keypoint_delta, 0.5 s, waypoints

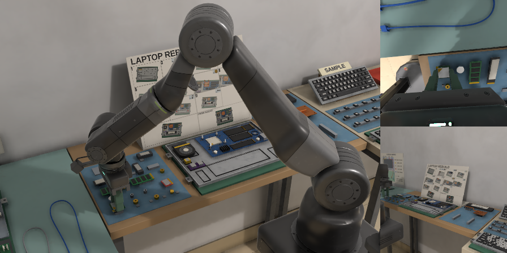R -200 804 921, 1 100 0, -45 0 89, 27. Base. Camera 835, 0 52 85, 100 1 0

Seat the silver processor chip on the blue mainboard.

R555469563487499525511499478 B500500500
